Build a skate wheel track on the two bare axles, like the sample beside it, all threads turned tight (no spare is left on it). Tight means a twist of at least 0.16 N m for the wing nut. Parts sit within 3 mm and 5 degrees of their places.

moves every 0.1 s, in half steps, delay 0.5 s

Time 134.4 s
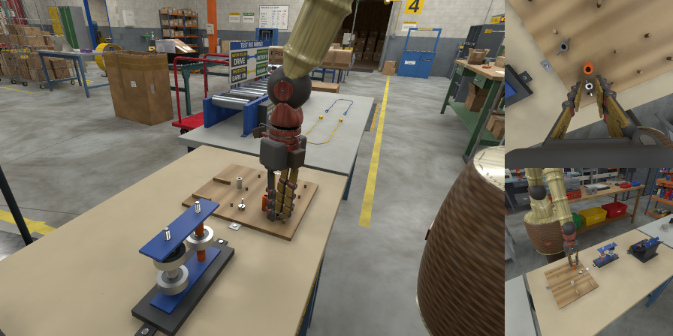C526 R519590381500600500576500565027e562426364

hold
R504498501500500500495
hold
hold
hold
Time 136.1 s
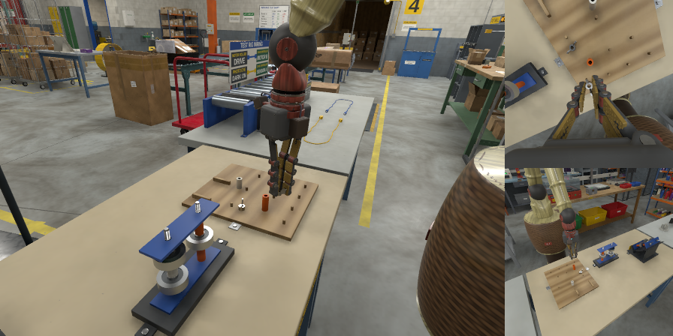C526 R518570379499600500580500560013e572414359

R431446435499564502500
R429456434499564502500
R431472435498560501500
R436490440498552501500
R454514456498538501500
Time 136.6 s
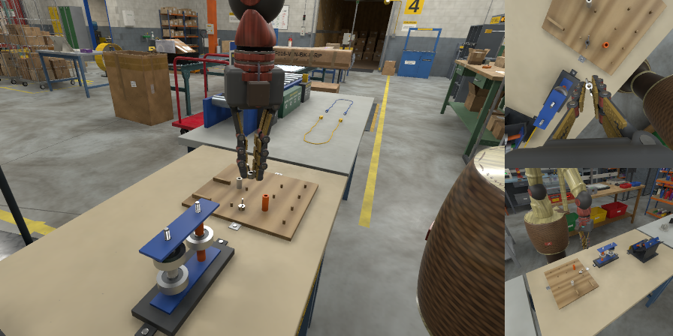C526 R501553364501600501599499513013e573408350

R474530474499524502500
R493536490
R501526498499504502500
R504512499
hold
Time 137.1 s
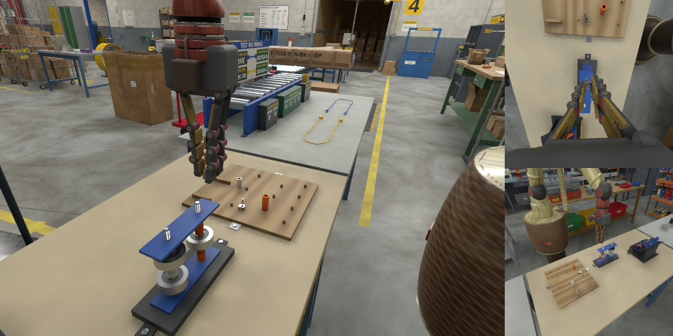C526 R483546348501600501593500464013e567410342

hold
hold
R502502501
R502506501
R502506501
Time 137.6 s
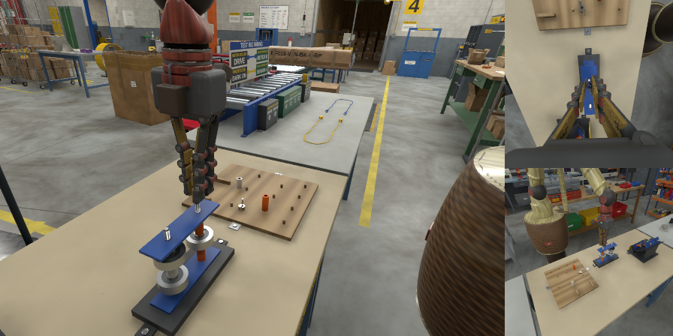C526 R481553346500600500590500456013e561415341

R502504501
R504504501
R504506499
R504506499
R502506501
R502502501
